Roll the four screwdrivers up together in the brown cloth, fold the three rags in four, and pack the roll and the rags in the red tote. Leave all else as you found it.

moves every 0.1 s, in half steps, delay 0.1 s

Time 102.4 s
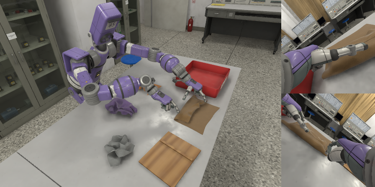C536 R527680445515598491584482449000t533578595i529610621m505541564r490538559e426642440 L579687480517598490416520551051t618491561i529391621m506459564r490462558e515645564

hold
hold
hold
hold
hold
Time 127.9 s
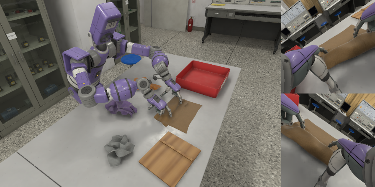C536 R516687447502600505585500448091t521470615i529611621m505541564r490538559e421644437 L540687483497600495415500552090t521530614i529390621m506459564r490462558e517645574

R473500515 L473500517
R473498515 L473500517e503494514
R475500517 L475500517502500502500
R475500517 L475500517
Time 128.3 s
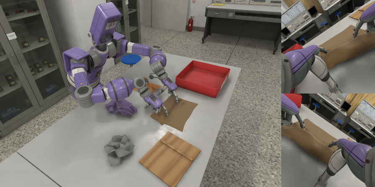C536 R511686450502600505585501448091t521470615i529611621m505541564r490538559e417643436 L534687486497600495415500552090t521530614i529390621m506459564r490462558e518644578

R477500515502500502500 L473498515
R482496509 L481494511
R488490503 L492490508
R496484496 L502484504502500500500
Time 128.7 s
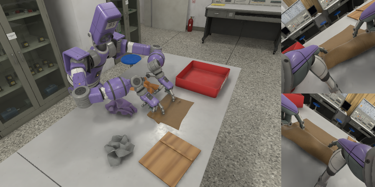C536 R507686453502600505585501448091t521470615i529611621m505541564r490538559e415643435 L530686489496600496415499552090t521530614i529390621m506459564r490462558e518645579

R505478488498500502500 L510478502
R509470478496500502500 L518470501502500498500
R509462472496500502500 L524464501502500496500
R509460470496500500500 L526460499504500496500
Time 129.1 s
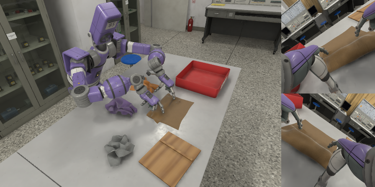C536 R507682451501600504585501448090t521470615i529610621m505541564r490538559e415641435 L532682490497600497415499552090t521530614i529390621m506459564r490462558e519642579

R509460470494500500500 L524460499504500496500
R509466474 L520466501502500496500
R507474482496500502500 L516474503502500496500
R504486490
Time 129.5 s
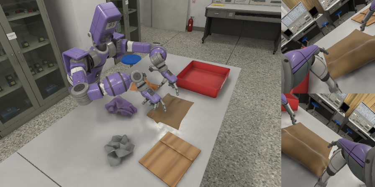C536 R509673444500600501585500448090t521470615i529610621m505541564r490538559e417637435 L537673490500600499415500552090t521530614i529390621m506459564r490462558e519638578

hold
L500500498
hold
hold
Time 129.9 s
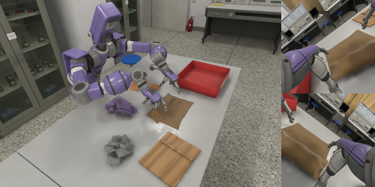C536 R510672443500600500585500448090t521470615i529610621m505541564r490538559e417637435 L538672490500600500415500552090t521530614i529390621m506459564r490462558e519637578

Lt499498502i499500501m500501505r500501501
Lt497493504i496502502m500500523r500504514
Lt495487506i494503502m499474552r499491546
Lt495486506i494504502m499441554r497453561
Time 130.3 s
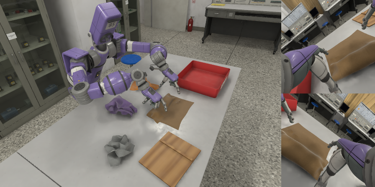C536 R510672443500600500585500448090t521470615i529610621m505541564r490538559e417637435 L538672490500600500415500552083t518523618i525392623m505459591r490467577e519637578

Lt497489505m499443535r498435546
Lm500463509r498441517
Lm500482500r499470500
Lr500487498
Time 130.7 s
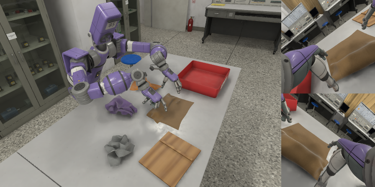C536 R510672443500600500585500448090t521470615i529610621m505541564r490538559e417637435 L538672490500600500415500552096t516512623i521394624m504400626r487398623e519637578

hold
Lr500498499
Rt499503502i498499501m500498508r500499503
Rt497509504i495498502m500505534r500496520
Rt495514506i493496503m500531555r498519553
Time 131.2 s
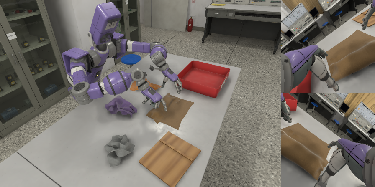C536 R510672443500600500585500448089t521471616i529610621m505540566r490538559e417637435 L538672490500600500415500552096t515512623i521394624m504394626r488393622e519637578

Rt495514505i494496502m499564549r497555559
Rt497510504m499559526r498570538
Rm499536505r499551510
Rm500513499r500520499
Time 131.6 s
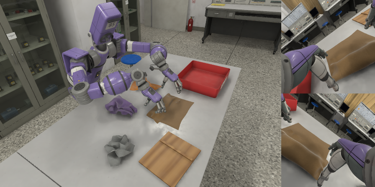C536 R510672443500600500585500448096t515487622i521606624m504599626r488593624e417637435 L538672490500600500415500552096t515512623i521394624m504394626r487393621e519637578

Rr500508498
Rm500502500
Rr500503499
hold
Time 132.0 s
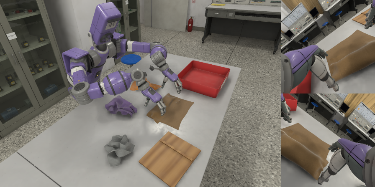C536 R510672443500600500585500448096t515488623i521606624m504606625r487606622e417637435 L538672490500600500415500552096t515512623i521394624m504394626r487393621e519637578

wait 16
R508502494t500504501i500497501m500499500r500498500 L510502497t500495501i500504501m500501499r500502500
R517504489t500512501i500489501m500493500r500493500 L518504491t500489501i500511501m500506499r500507500e498496492
R525506483t500516501i500484501m500488500r500487500 L527506485t500484501i500515501m500511500r500512500e499494488
R529506481t500514500i500487500m500488500r500487500e520496507 L531506484t499487500i500513500m500513500r500512500
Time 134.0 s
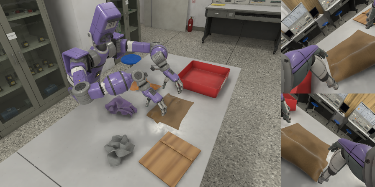C536 R512673442500600500585500448089t515496624i521598625m504602625r488602621e419637436 L540673489500600500415500552089t516504624i521403625m504398625r488398621e519636576

R529506479t500512500i500489500m500488500r500487500 L533506484500500502500t499488500i500512500m500513500r500512500
R531504480500500500500t500513500i500488500m500488500r500487500 L533504486t500487500i500512500m500512500r500512500
R529508479t500514500i500488500m500488500r500488500 L531506484t500486500i500512500m500512500r500512500
R531508480i500489500m500488500r500488500 L531508484t500489500i500511500m500512500r500512500
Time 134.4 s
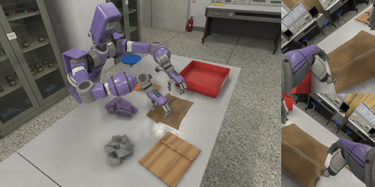C536 R518674438499600500585501448056t515513624i521581625m504586625r488584621e424637438 L547674485499600500415499552056t515488624i521419625m504415625r488414621e518637572

R531506480t500502500i500495500m500489500r500495500 L531506484500500500500t500497500i500505500m500511500r500511500
R529506479500500500500t500501500i500496500m500495500r500495500 L533506484t500498500i500503500m500505500r500505500
R529506479t500498500i500499500m500501500r500496500 L533506484t500502500m500499500r500503500
R529506479t500507499i500495499m500500499 L533508484t500494499i500505499m499500500
